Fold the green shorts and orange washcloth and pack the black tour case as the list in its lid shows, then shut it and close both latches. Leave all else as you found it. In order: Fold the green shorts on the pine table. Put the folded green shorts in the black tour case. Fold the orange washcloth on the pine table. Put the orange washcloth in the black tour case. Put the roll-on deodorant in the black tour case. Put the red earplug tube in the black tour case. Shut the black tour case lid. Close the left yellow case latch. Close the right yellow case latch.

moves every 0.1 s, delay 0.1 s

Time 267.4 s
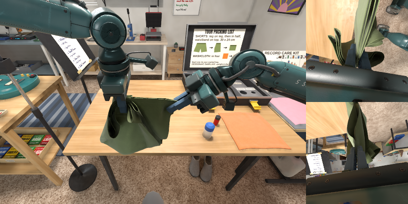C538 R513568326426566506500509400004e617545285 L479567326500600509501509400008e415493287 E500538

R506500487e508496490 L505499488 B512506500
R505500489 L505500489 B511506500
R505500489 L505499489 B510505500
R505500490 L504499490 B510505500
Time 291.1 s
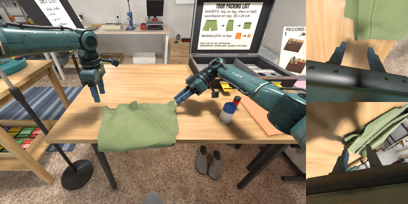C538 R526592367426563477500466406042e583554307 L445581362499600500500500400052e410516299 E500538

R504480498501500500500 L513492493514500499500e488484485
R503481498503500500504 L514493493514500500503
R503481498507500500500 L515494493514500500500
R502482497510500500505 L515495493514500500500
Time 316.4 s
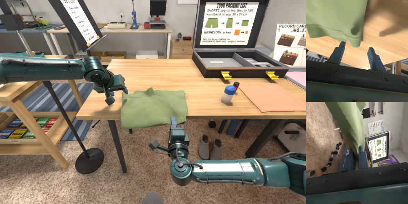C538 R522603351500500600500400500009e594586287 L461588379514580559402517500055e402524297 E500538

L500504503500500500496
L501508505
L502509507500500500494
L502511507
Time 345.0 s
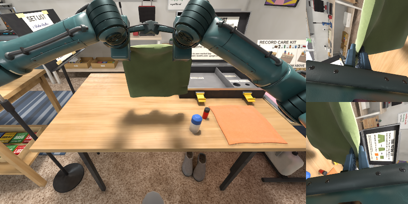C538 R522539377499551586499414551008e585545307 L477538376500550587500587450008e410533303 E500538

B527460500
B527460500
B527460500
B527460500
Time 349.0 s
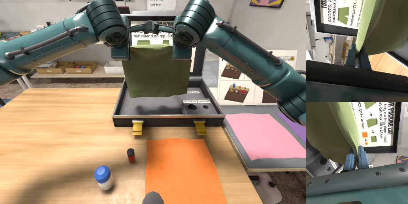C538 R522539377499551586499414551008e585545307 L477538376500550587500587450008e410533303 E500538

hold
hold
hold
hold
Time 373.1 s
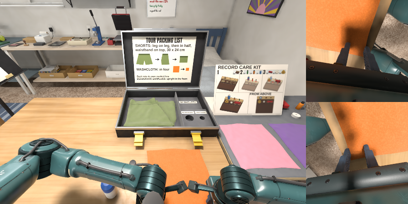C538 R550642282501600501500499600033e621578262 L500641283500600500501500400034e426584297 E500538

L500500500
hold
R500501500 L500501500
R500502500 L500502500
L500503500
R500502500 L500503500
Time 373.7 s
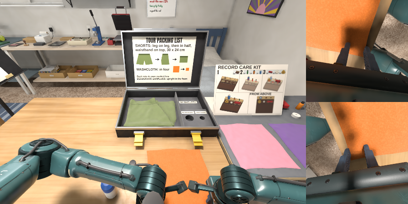C538 R550642282500600500500500600033e621578262 L500641283500600500501500400034e426585297 E500538

L500503500
L500503500
R500503500 L500503500
R500503500500500500496 L500503500499500500496
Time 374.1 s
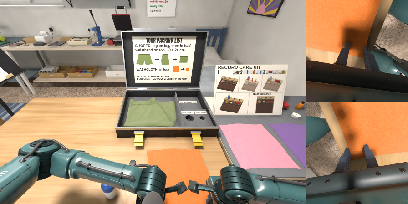C538 R550642282500600500500500600033e621578262 L500642283500600500501500400034e426585296 E500538

R500502501 L500503501
R500502501500500500495 L500503502500500500495
R500502502 L500503502
R501503502499500500496 L500502502500500500495
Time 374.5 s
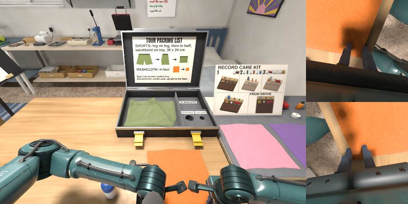C538 R550642283500600501500499600025e621578262 L500643283500600500501500400026e426585296 E500538

R501502503
R500502502500500500496 L500503502499500500496
R500503503 L500503503
R500502503500500500495 L500502503500500500495
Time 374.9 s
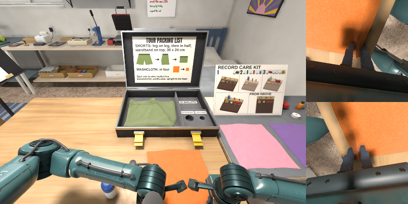C538 R550642284500600500500500600017e621578263 L500643284500600500501500400017e426585296 E500538

L500503503
R500503502500500500497 L500503502500500500497
R500503503 L500502503
R501502503500500500497 L499502503499500500497
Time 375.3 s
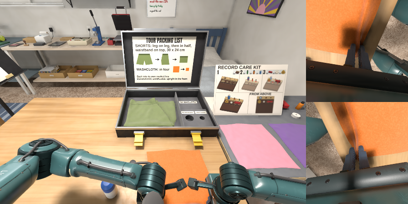C538 R550642284500600501500499600010e621578263 L500643285501600500501500400009e426584297 E500538

R501502504 L499503503
L499503502
R500503503 L499503503
R500503504 L499503504
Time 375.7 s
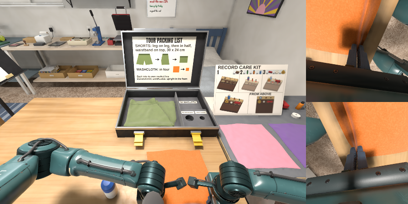C538 R550642285500600501500499600005e621578263 L500643286501600499501499400005e426584297 E500538

R500502503
hold
hold
hold
L500502502
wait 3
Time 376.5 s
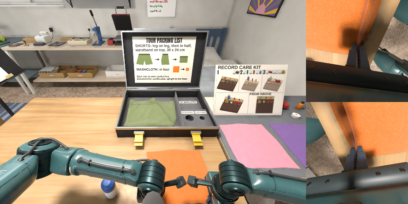C538 R550642286500600500500500600005e621578264 L500642286501600499501499400005e426584297 E500538

R500499502 L499499502501500501500
R500495503 L499495503
R500490504 L498490504
R500485505499499500500 L498485504501500500500
R500484506 L499483505
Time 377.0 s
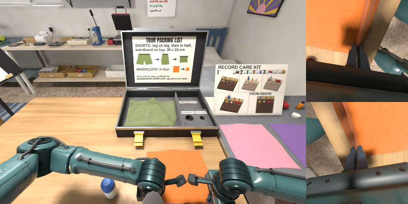C538 R550640287500600500500500600005e621577264 L500640287500600500501500400005e426583297 E500538

R501484507499500500500 L499484506500500501500
R501484509499500500500 L499485508499500501500
R500485510499500500500 L499485509
R500486511499500500500 L499486511499500500500
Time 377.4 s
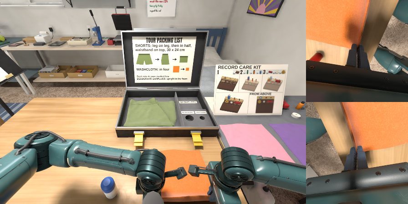C538 R550633290500600499499501600005e621575266 L500633290500600500501500400005e425580299 E500538

R500487511498500500500 L500487512498500500500
R500488512 L500489513
R500490513498500500500 L500490513498500501500
R500492514498500500500 L500492514498500500500
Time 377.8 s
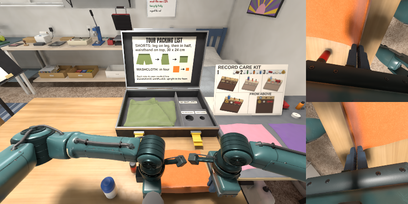C538 R550627295500600497499503600005e620573270 L499627295500600498501498400005e425576301 E500538

R500493514497500500500 L500493515497500500500
R500494515497500500500 L499494516497500500500
R500495517497500499500 L500495516497500500500
R500495517497500500500 L500496516497500500500
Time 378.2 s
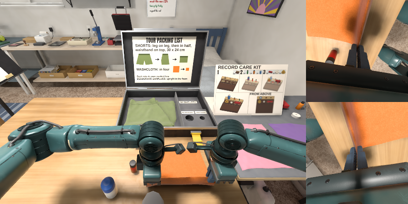C538 R550624301500600493499507600005e618573273 L499624301500600494501494400005e425574302 E500538

R500496517497500500500 L500497517497500500500
R500498517497500500500 L500499517497500500500
R500500516497500500500 L500500517497500500500
R500503516497500500500 L500502516497500500500
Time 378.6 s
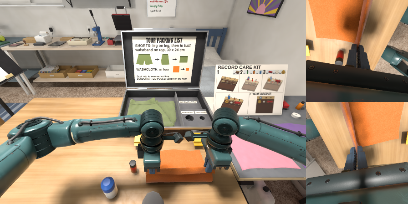C538 R550623308500599488499512599005e615573278 L499623308500599489501489401005e425572303 E500538

R500504516497500500500 L500504516497500500500
R500506516497500500500 L500506516497500500500
R500507516497500500500 L500508516497500500500
R500508515497500500500 L500509515497500500500
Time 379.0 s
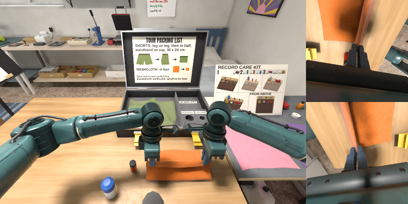C538 R550624315500599483499517599005e611573282 L499624315500599484501484401005e427572304 E500538

R500509515497500500500 L500509514497500500500
R500509514 L500509513498500500500
R500510513498500499500 L500510512498500500500
R500511512 L500511511498500500500
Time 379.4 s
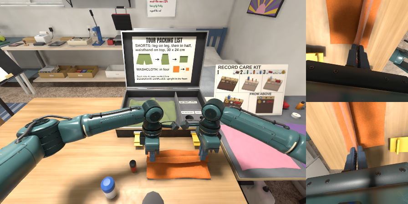C538 R550628321500598479499521598005e607575285 L499628321500598480501480402005e430573304 E500538

R500512511498500500500 L500513510498500500500
R500513511498500500500 L500514509498500500500
R500514510498500500500 L500514508498500500500
R500512507 L500512506
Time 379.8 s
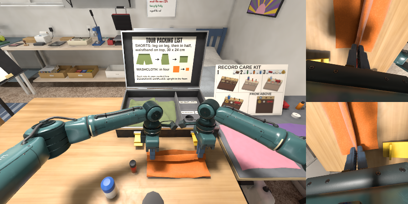C538 R550633326500597475499525597005e603576288 L499633326500597476501476403005e433574304 E500538

R500509504499500500500 L500508504499500500500
R500504502 L500504502
R500501501
hold
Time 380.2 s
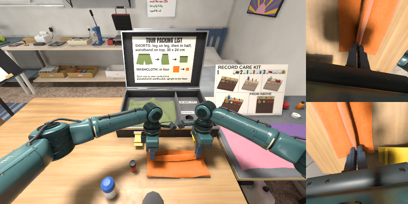C538 R550637328500596473499527596005e600578289 L499637327500597474501474403005e435575303 E500538

hold
R500500500500500500506 L500500500500500500506
R500500500501500500517 L500500499500500500517
R500500499 L500500498
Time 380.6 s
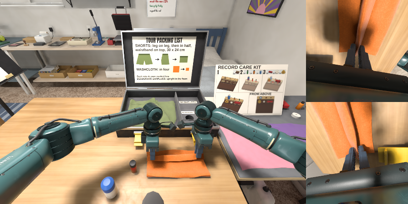C538 R550637329500596474499526596015e600578289 L499637327500597475501475403014e435575303 E500538

R500500499500500500513 L500500498500500500514
R500498499500500500500 L500498499
R499497499501500500511 L500497499501500500511
R500496499 L500496499
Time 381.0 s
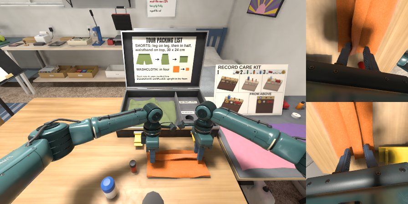C538 R550637328500597475499525597037e601578288 L499637327500597475501475403036e435575303 E500538

R500495499502500500500 L500495499501500500500
R500490499503500500500 L500489500503500500500
R500484500504500500500 L500484501504500500500e494489504
R500481501504500500500 L500482501504500500500
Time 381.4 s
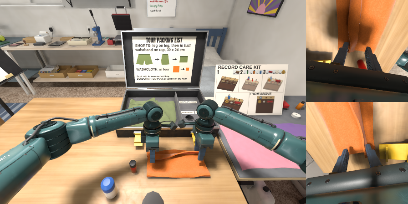C538 R550633328500598478499522598042e602577288 L499633327500598478501478402041e433574304 E500538

R500481501504500500500 L500482501504500500500
R500482501504500500500 L500482501505500500500
R500483501504500500500 L500482501505500500500
R500490500 L500489500
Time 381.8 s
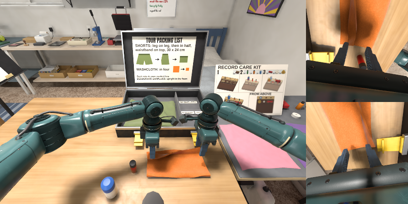C538 R550625328500599485499515599042e605574287 L499625327500599485501485401041e431570305 E500538

R500497500501500500500
hold
hold
R500500500 L502504497501500500492
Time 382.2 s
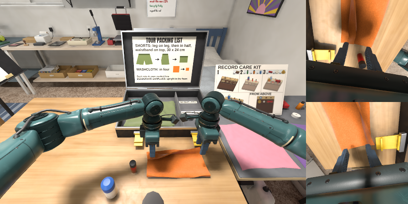C538 R550624328500599487499513599042e606573287 L499624327500599486501486401041e430569305 E500538

L505508494503500500484
L506511493504500500500
L505511493504500500488
L505510493504500500500
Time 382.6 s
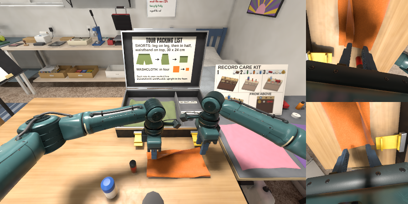C538 R550624328500599486499514599042e606573287 L501627325500600491501491400021e430570305 E500538

L505510493503500500492
L506511493503500500500
L506511493504500500491
L505510493504500500500
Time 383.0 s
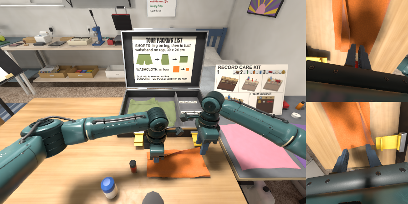C538 R550624328500599486499514599042e606573287 L503632322500600496501496400004e431573304 E500538

L504510494503500500500
L503511497
L500513500501500500500
L498514502
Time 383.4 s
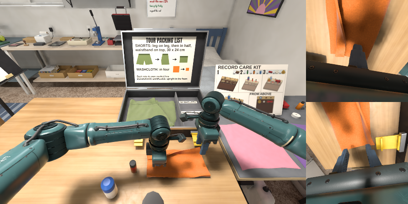C538 R550624328500599486499514599042e606573287 L505636320500600500501500400000e432575303 E500538

L498513503
L498508506
L498503510
L498500513
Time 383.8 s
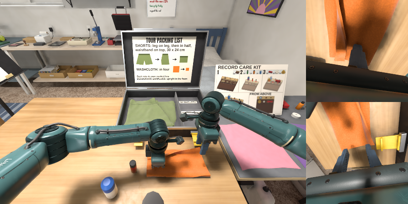C538 R550624328500599486499514599042e606573287 L504641322500600500501500400000e432577302 E500538

L498500513
L497500512
L497500512
L497500512
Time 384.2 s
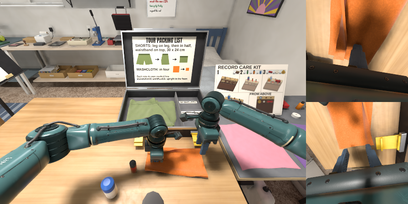C538 R550624328500599486499514599042e606573287 L503641327500600500501500400000e433576303 E500538

L496499511
L496499510
L496499510
L496499510
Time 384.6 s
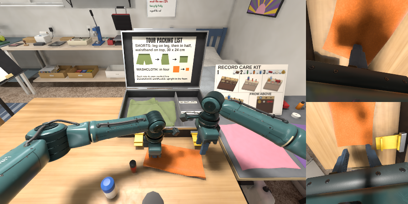C538 R550624328500599486499514599042e606573287 L501641332500600500501500400000e433575303 E500538

L496498510
L496491507
L498483504
L499479502e497487505
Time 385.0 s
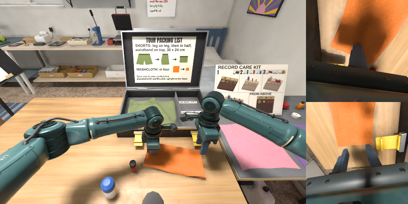C538 R550624328500599486499514599042e606573287 L500637335500600500501500400000e432573304 E500538

L499480502
L499487501
hold
L500500500
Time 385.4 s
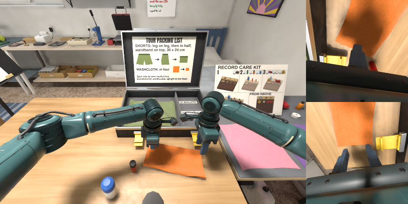C538 R550624328500599486499514599042e606573287 L499631336500600500501500400000e431570305 E500538

hold
L500500500
R500500500500497501500 L500498500
R500500500501494501500 L500494500500500500510
R500500499502490500500 L499490499500500500508
R500501498502487500500 L499487498500500500506
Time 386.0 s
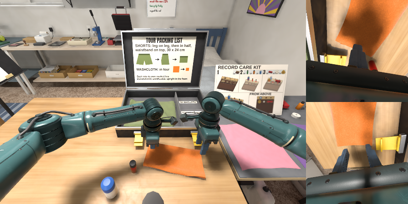C538 R550624328500599487495513599042e606573287 L499630336500600500501500400003e431569305 E500538

R501501499502486501500 L498486498
R501501499502486501500e505495499 L498486497500500500506
R501502498503486501500 L497486496
R500502499503486501500 L496486496500500500504
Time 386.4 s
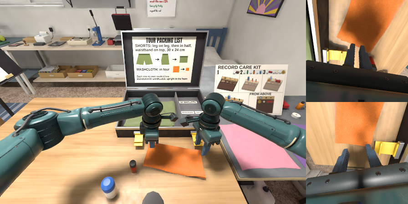C538 R550624328502599490475510596042e607572287 L499624335500600500501500400012e430567306 E500538

R500502498502486501500 L497486495
R500502499502486501500 L496486494499500500503
R501502498502486501500 L495486494
R501502498502486501500 L495487494500500500506
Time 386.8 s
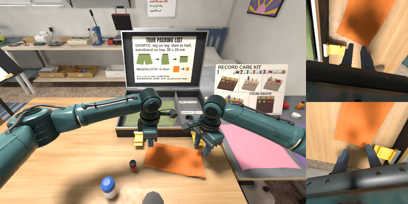C538 R550625327502600494455506589042e609571286 L497618333500600500501500400019e427565306 E500538

R500503498503486501500 L495487493
R500503499503486501500 L493487492500500500507
R500503498502486502500 L490487491
R500503498501486503500 L488487489500501500507
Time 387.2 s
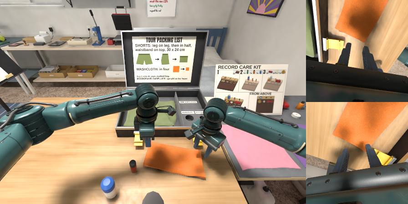C538 R550626326501600498438502578042e610571284 L495612330500600500501500400032e424563306 E500538

R499504498502486503500 L485488486
R499505498502486502500 L482488484499500500507
R500505498502486502500 L479488483
R500505498502486503500 L477488481500500500507e475492491
